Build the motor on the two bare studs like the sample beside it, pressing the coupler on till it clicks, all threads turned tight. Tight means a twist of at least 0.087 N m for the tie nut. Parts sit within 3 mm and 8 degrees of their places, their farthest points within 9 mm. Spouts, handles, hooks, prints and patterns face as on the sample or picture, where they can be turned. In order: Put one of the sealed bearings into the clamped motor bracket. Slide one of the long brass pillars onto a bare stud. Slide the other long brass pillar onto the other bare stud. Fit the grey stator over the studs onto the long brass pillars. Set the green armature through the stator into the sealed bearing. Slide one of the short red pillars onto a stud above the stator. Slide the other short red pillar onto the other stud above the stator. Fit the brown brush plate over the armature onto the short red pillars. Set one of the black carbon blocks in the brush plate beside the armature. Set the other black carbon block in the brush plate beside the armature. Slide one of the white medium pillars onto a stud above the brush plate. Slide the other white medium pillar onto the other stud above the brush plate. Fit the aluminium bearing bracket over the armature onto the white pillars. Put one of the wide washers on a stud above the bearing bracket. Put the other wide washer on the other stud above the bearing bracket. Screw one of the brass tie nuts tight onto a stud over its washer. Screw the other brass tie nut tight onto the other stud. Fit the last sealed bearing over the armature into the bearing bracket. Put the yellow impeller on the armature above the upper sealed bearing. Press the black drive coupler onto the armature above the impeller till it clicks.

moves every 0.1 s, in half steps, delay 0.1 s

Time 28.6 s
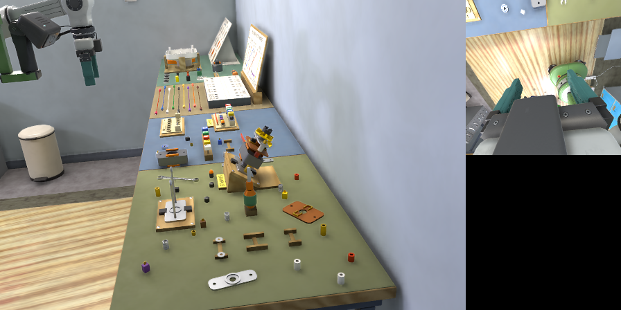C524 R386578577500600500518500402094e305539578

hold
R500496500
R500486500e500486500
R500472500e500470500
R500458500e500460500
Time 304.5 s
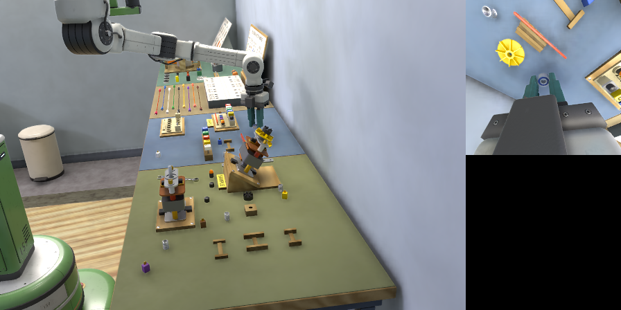C524 R512642631501600501415500552024e433565640

R461448411497472501500e478480513
R457454407498472499500e486484510
R456458405499470502500e493486506
R459460404499470502500
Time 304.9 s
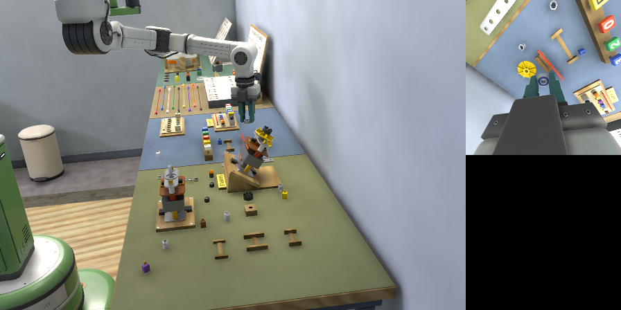C524 R504631612501600501406501534024e428560643

R460464402500470500500
R457466403498468499500
R455466402497468501500
R457468403499470502500e533500487
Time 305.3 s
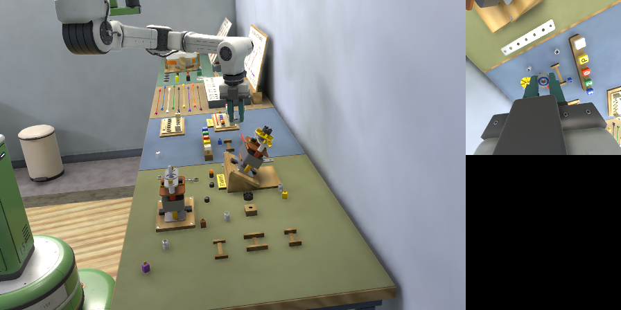C524 R495623592501600501401501511024e429559643

R458468401500470500500e544498480
R458470401500468500500e549500478
R456472400497468501500
R458472401497468501500
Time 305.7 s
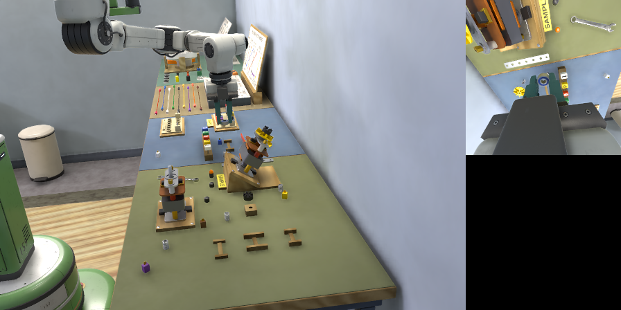C524 R485616570501600501401501489024e438559639

R457474403500468500500
R456476400500470500500
R456478400500468500500e584488435
R456478400500468500500e590466431
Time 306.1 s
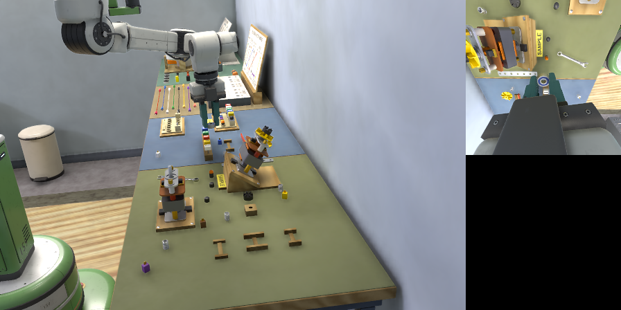C524 R476611549501600501406501466024e452562630

R456480400498468499500e584480416
R455482398497468501500e580494406
R455482398497468501500e578476399
R456484400500468500500e574468387
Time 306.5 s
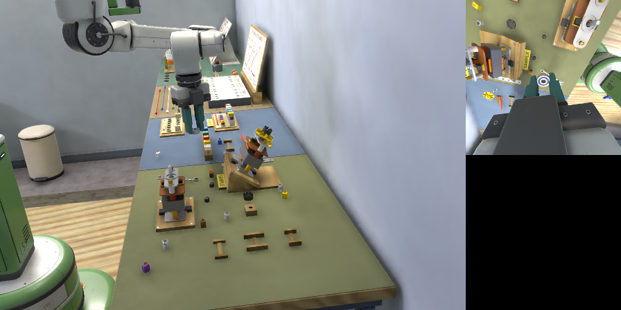C524 R466606527501600501416501445024e471557612

R456486400500468500500e562486378
R458488401498468499500e548502377
R462496413498470499500e533506388
R467506428498476499500e521510410
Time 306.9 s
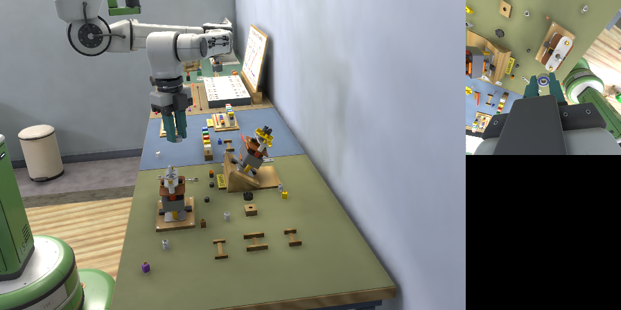C524 R456604506501600501431501427024e484553585

R481516454497486501500e507512445
R491520479499494502500e501516479
R498514495
hold
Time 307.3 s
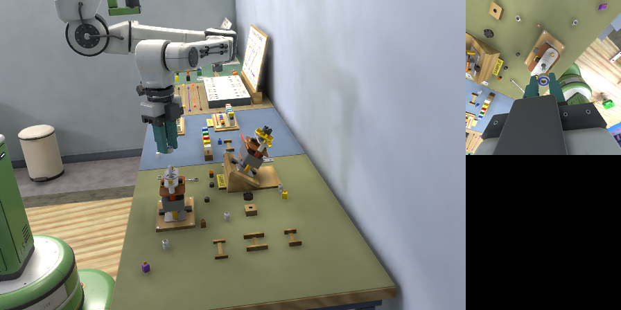C524 R453607498500600501438501421024e487556572

hold
hold
R499510502
R499520502
R499532502497500501500
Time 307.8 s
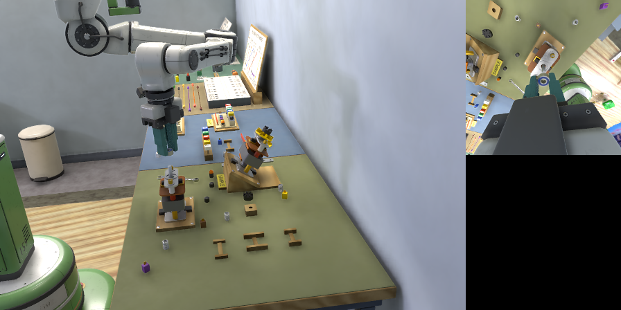C524 R453609498500600501438501421024e487557572

R497538501
R497532501499500502500
R500522500
R502520501
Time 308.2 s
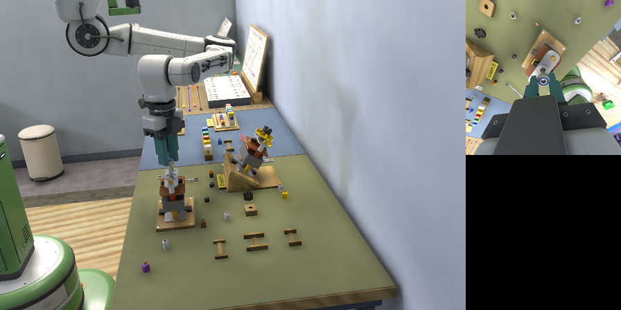C524 R452616498499600500438499421024e485562574

R500524500
R500530500
R501534498e497512503
R500528500
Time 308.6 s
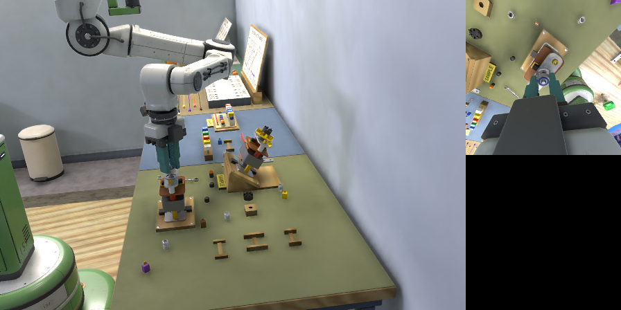C524 R453621498499600500438499421024e484565575

R500526500
R500526500
R499522502
R499518502
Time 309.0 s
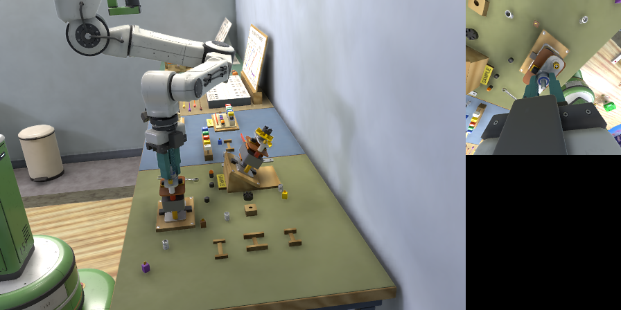C524 R453625498499600500438499421024e484566575

hold
hold
R500508500
R500500500
R500498500
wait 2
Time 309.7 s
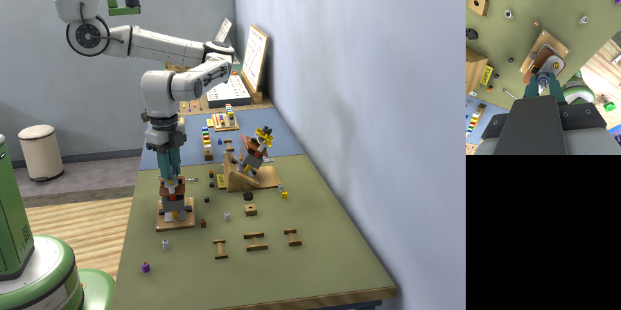C524 R453625498499600500438499421024e484567575

R500498500500500500510
R500498500500500500507
hold
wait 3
R500492500
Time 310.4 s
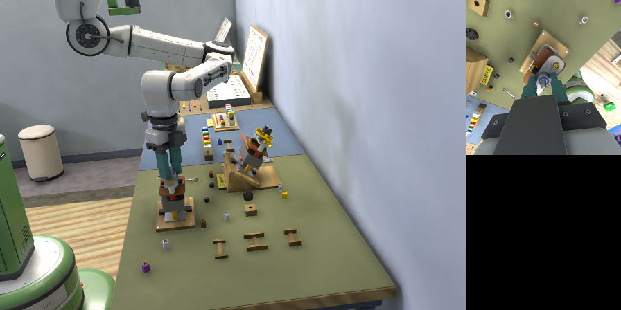C524 R453625498499600500438499421031e484567575

R500480500
R499468502
R500458504500502500500
R499462515500510500491
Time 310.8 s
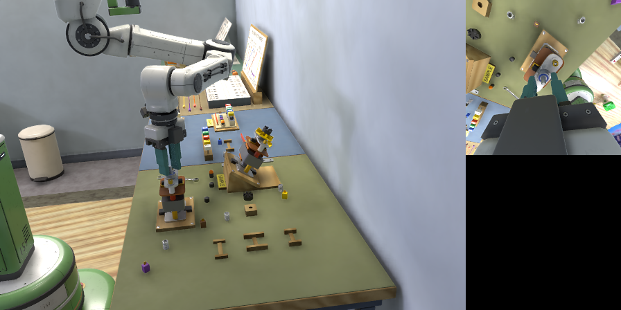C524 R453621498499600500438499421031e484565575

R495480530501522498500
R494496540501530498500e497480537
R495504541501532498500
R496518533501526498500
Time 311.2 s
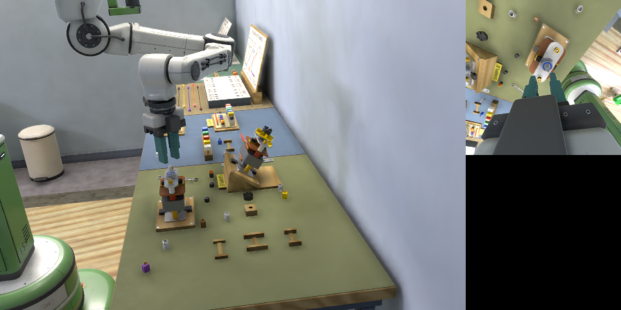C524 R452616504500600500428500431022e485560580

R498534516
R498540506500504500500
R500532500
R500520500
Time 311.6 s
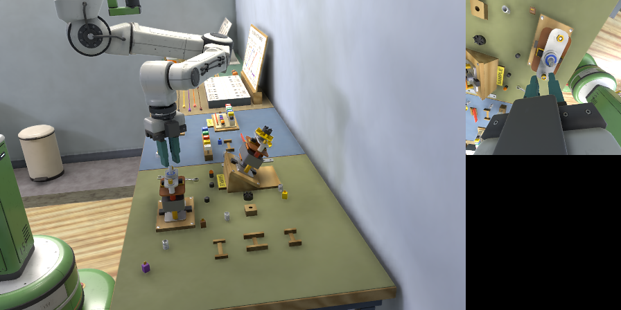C524 R451622508501600500420500440022e483562585

hold
hold
hold
R498500499500500500478
R499500497502508501500
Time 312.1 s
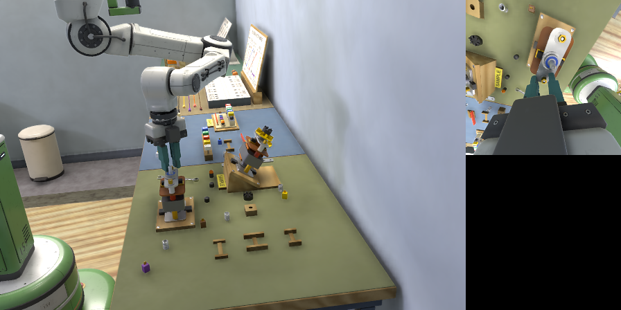C524 R451624508501600500420500440022e482564585

R499500497502544501500
R500498500500576500500e510468497
R500498500499560502500
hold
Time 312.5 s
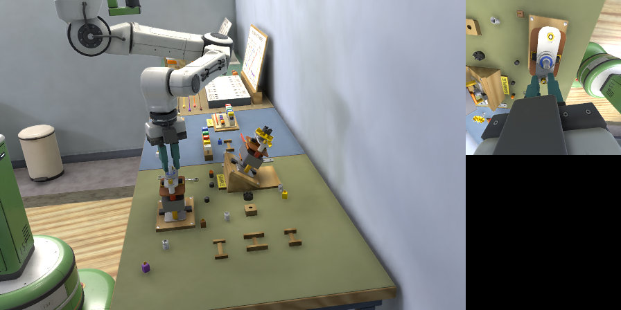C524 R451624508501600500406501466015e483561584

R500500500
hold
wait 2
R500500500501500498510
R500500500501500498506
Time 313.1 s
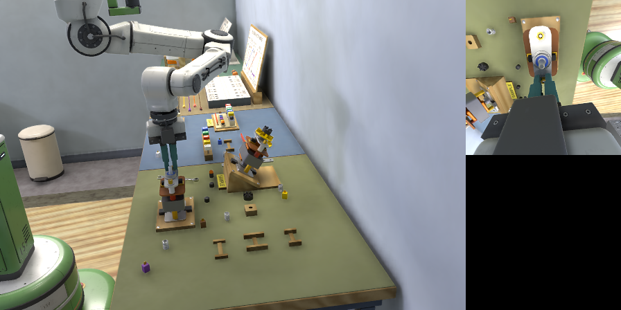C524 R451624508500600500403500476010e484560584

hold
hold
hold
hold
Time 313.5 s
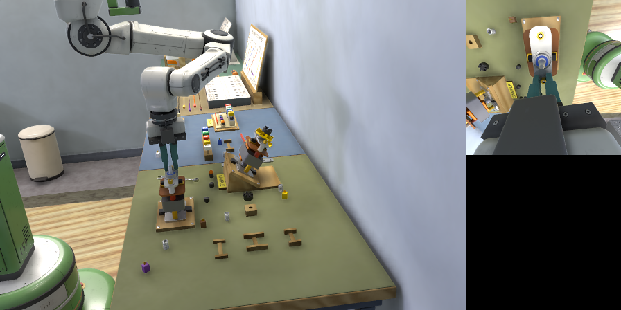C524 R451624508500600500403500476016e484559583

R500492500
R500480500
R504466506
R511454517500496500500
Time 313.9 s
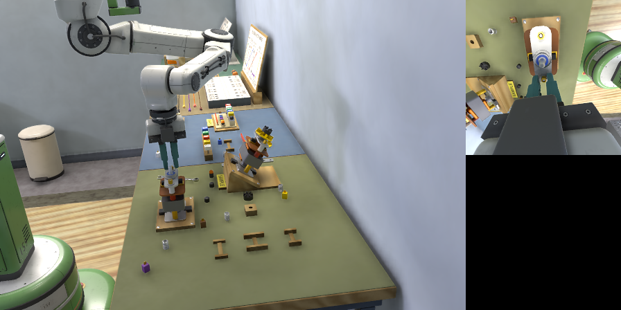C524 R451623508500600500403501476016e484558583

R524458539500492500540
R538476563499488502540e469474589
R552494583500484500540e453478610
R558504592500484500540e439484612
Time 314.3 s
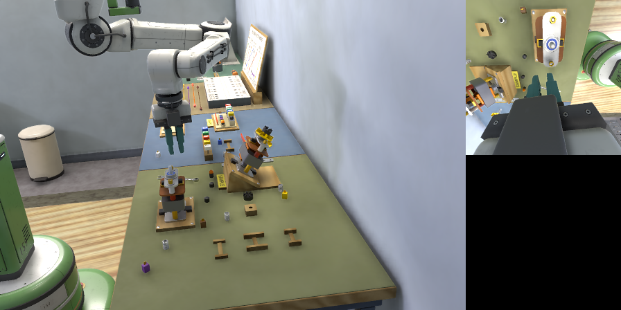C524 R457615516500600500404500471016e481553595

R560508592500484500540
R560508592500482500536
R560510592500482500500
R559514594500482500500
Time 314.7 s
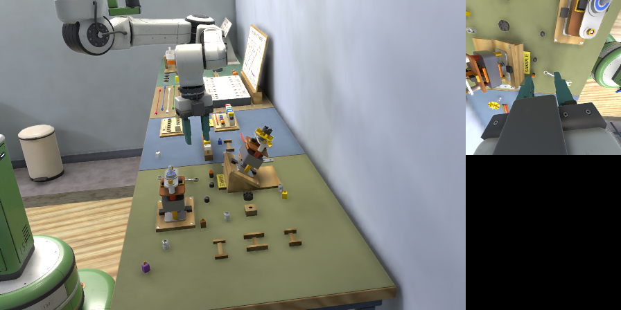C524 R469616536500600500409500459047e467550618

R559516594500482500500
R558516592501482498500e433524550
R558518590503482499500e440528542
R558522590500482500500e450516531
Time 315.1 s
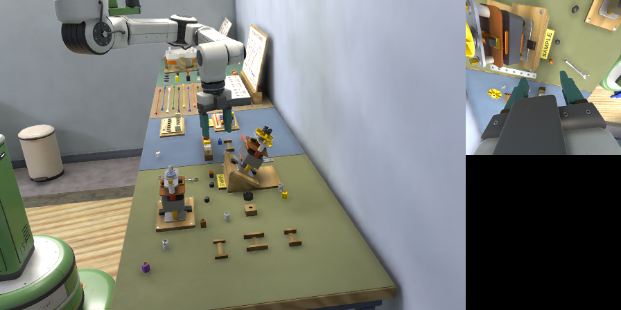C524 R484620558500600499416500446065e448554634

R558524592500484500500
R558524592501484498500
R558526590503482499500
R558528590502482501500
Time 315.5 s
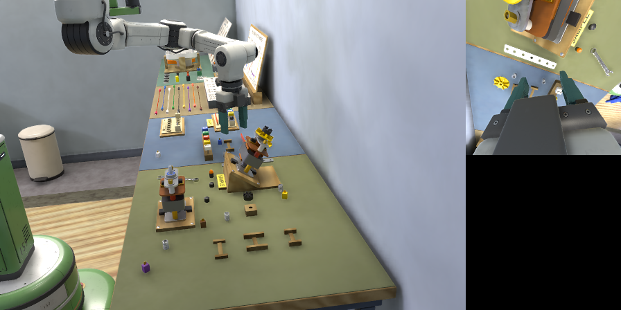C524 R495625576500600499423500437065e442555638

R559532588500482500500
R557532587501484498500e496510500
R557534589501484498500e501506498
R555536587501484498500
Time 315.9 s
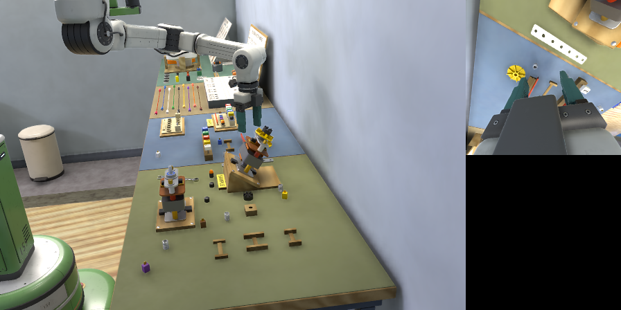C524 R508631595499600500432499427065e439558639

R548544573501486498500
R536554552501488498500
R521556529
R508544512
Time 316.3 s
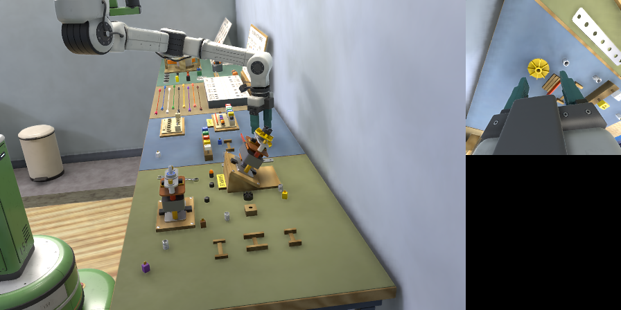C524 R518641611500600500440500420065e442563636

R502526501
R501510498
hold
hold
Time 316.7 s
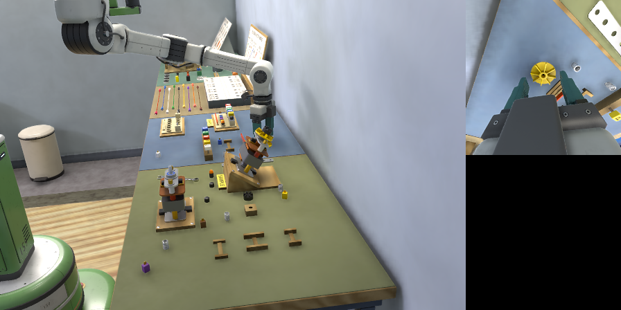C524 R519648612500600500440500420065e442567635

R500510500
R499522502
R498528499
R498526499
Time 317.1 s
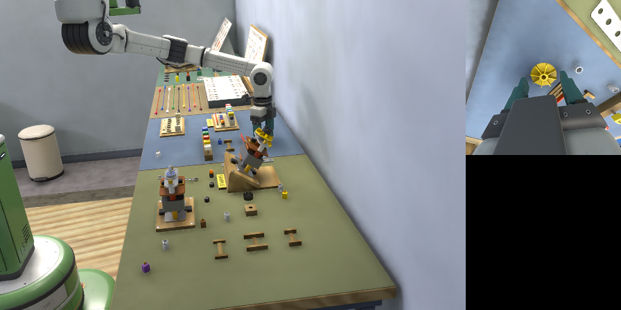C524 R519651613500600500440500420065e442569634

R500514500
R500504500
hold
R500500500500498500495
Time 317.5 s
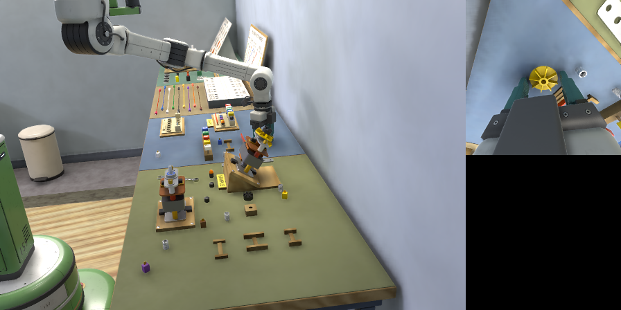C524 R519654613500600500440500420065e443570633

hold
hold
hold
hold
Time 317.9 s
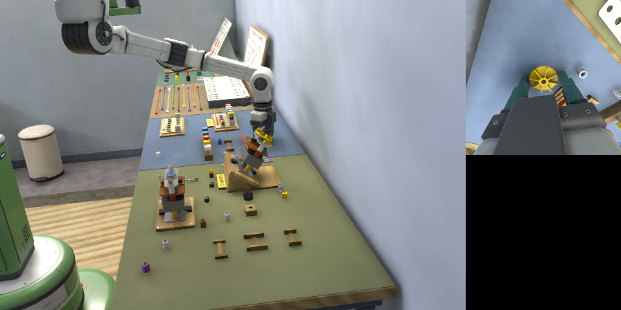C524 R519654613500600500441500419061e443570633

R498498499500500500495
hold
R500500500500500500495
Re506490500
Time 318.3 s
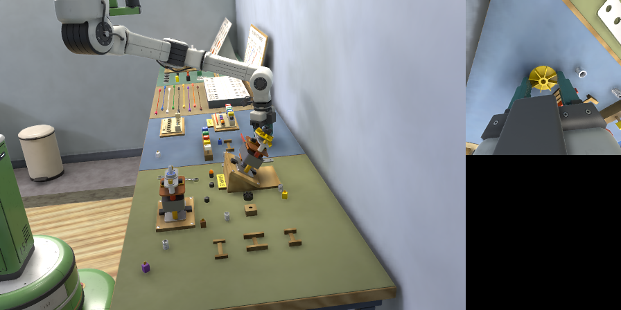C524 R519654613500600500441500419053e442570633

R500500500500500500495
R500494500
R500480500
R500456500
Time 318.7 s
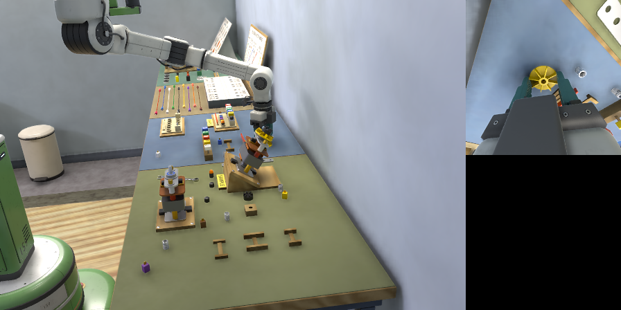C524 R519653612500600500441500419053e443569633

R499432497
R489422483
R478424462500498500500
R465436440499494502500
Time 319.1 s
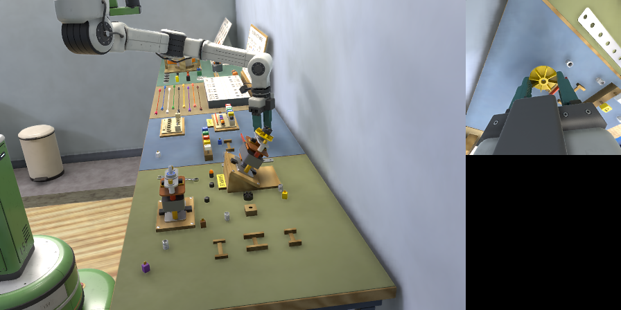C524 R517639610501600500441500419053e441563636

R454448421499492502500e494470511
R451456414500492500500
R448460410500492500500
R448460410499492502500
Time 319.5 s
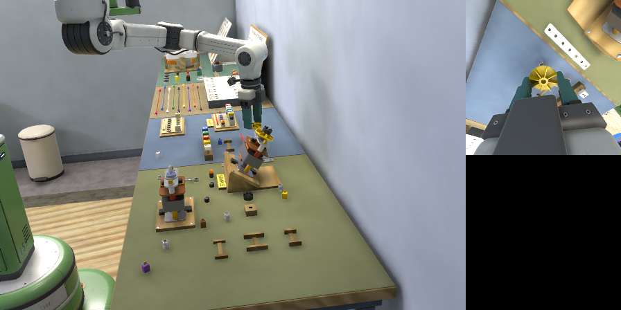C524 R508628593501600500446501416053e440556639

R448460410499492502500
R449462408499492502500e526486488
R449464408499492502500e532488484
R449466408500492500500e538490478
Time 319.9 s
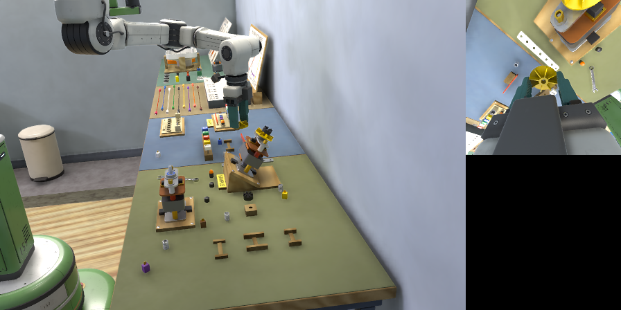C524 R495618572500600501452501412053e445553637

R447468408498492499500e542492473
R447470408499492502500
R447470408499492502500
R447472406500492500500
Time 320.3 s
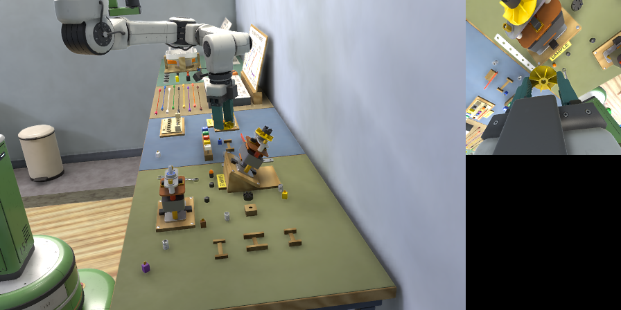C524 R485612554500600501456501410053e452552632

R446474405498492499500
R446476405497492501500e567496429
R445478407499490502500
R447480406500490500500
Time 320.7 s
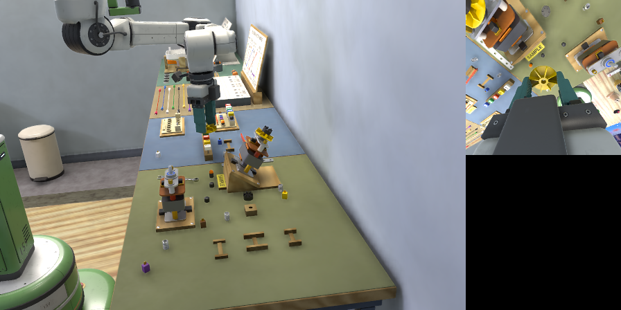C524 R473607534500600500462500408053e466552619

R446482405500492500500
R446484405500492500500
R446486405498492499500e552494383
R448490410497492501500e540492385
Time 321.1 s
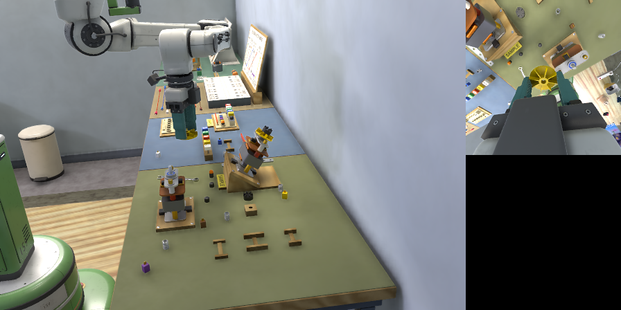C524 R461603514500600501468501405053e480552596

R454498421499492502500
R468510443500494500500
R481518470
R493518489
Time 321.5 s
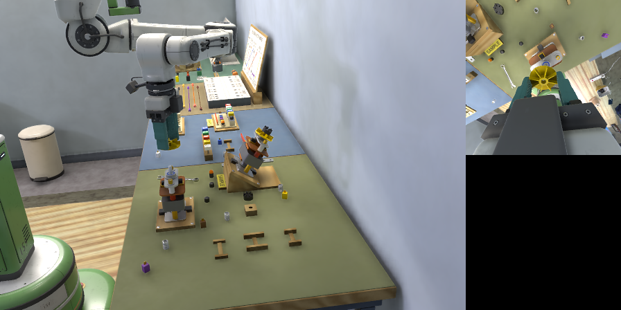C524 R453604499500600501473501404053e487552574

R499510497
hold
hold
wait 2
R501512498
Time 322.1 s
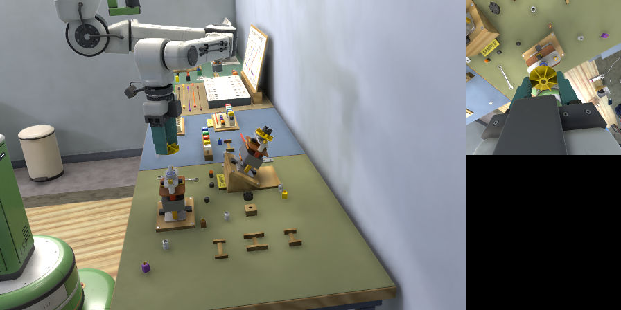C524 R452606498500600500473500404053e487553573

R503526499
R503540499
R500546500
R500538500498498499500
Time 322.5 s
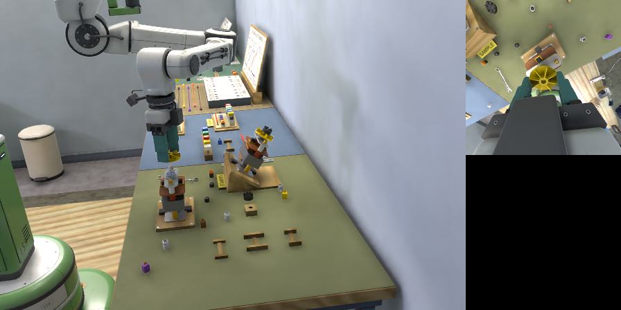C524 R453613498500600500473500404053e487557573

R500526500
R500524500500500500500
R500528500
R500528500e497510501
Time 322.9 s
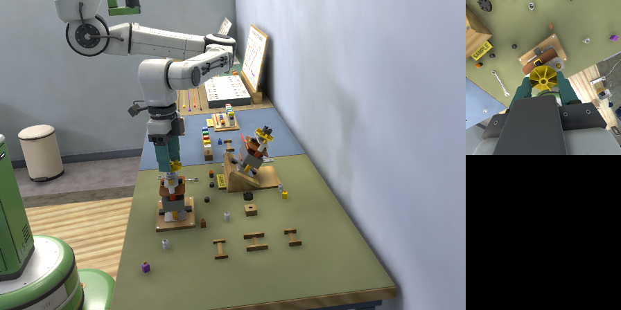C524 R453618498500600500473500404053e486561574

R500530500e497510501
R500528500
R499526502
hold
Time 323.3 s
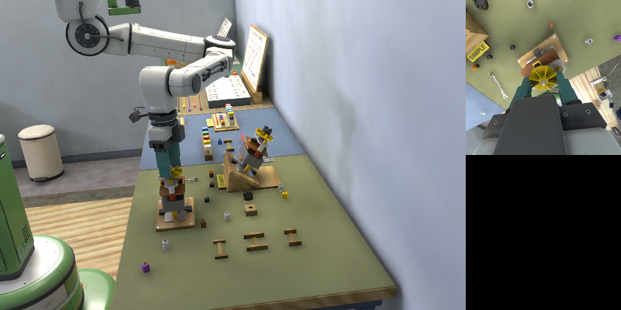C524 R453622498500600500473500404053e485563574

hold
R500508500
R500500500
R502498501
hold
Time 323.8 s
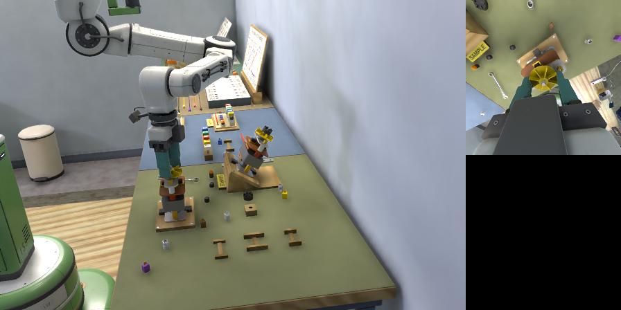C524 R453622498500600500473500404053e485563574

hold
R500498500500500500510
R500498500500500500506
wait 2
R500498500
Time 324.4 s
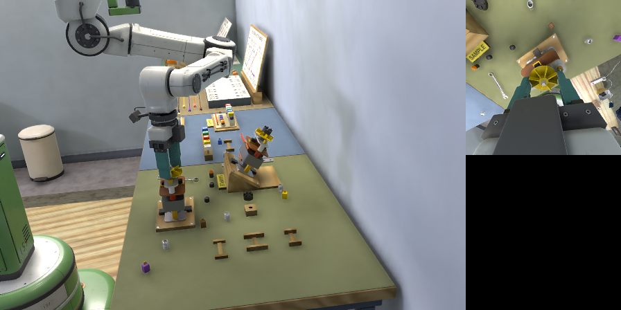C524 R453622498500600499473500404059e485563574

hold
R500492500
R500480500
R504466501
R511452504500498500500
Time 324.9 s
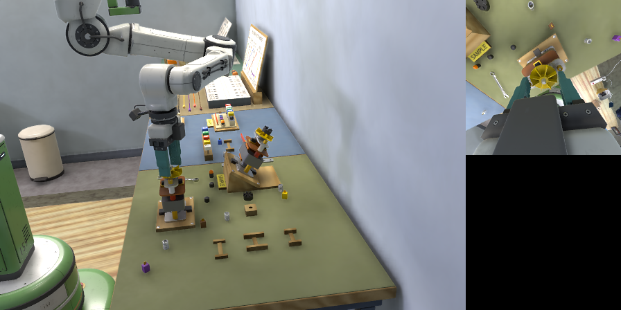C524 R453620498500600500473500404059e485562574

R532458512500494500495e502468522
R558482522500488500500
R579506529500484500500
R589522535502482501500
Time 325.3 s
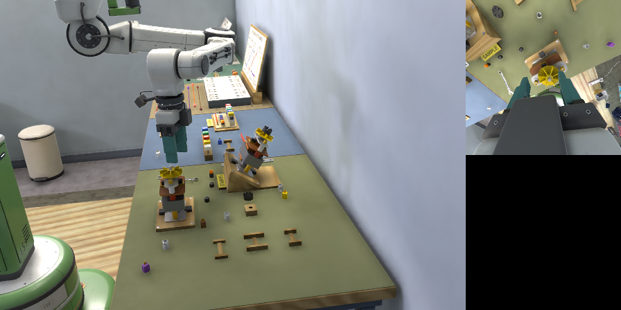C524 R460613500500600499478500403059e486557579

R595532537500482500495e481506553
R596540535500482500500e482510542
R594544535501482498495e484514532
R590550533501482498500e487516525
